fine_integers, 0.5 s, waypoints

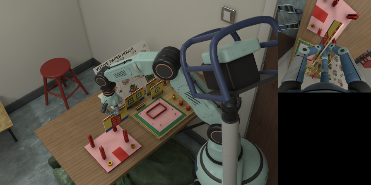R 527 -50 253, -1 0 -100, 87 -49 -1, 0, tips 0 -10 146, 5 4 145, -5 4 145. Base. Camera -25 841 1376, 29 -66 -69, -94 -32 -10
52750,-5032,25301,-27113,-15791,198,0,0,-999,14564,540,392,14473,-459,363,14525,0,0,0

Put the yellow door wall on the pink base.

53198,1829,22765,-27063,-15770,157,3178,0,1591,12863,-2411,-1408,11704,2430,-1461,11748,-4,5,0
